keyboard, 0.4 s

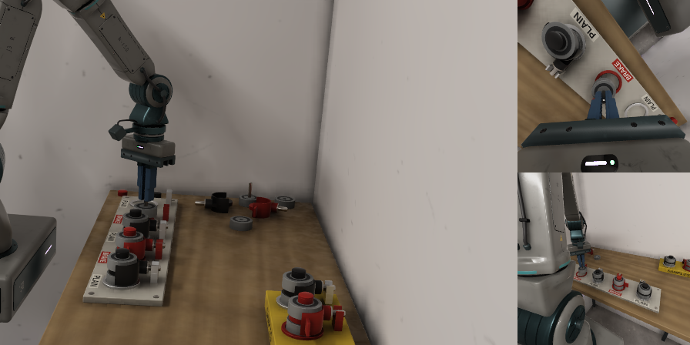R -199 471 1603, 1 100 0, -83 0 56, 6. Camera 543, 2 24 97, 100 -8 0

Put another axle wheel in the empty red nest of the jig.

> a5 f4 w1 x6
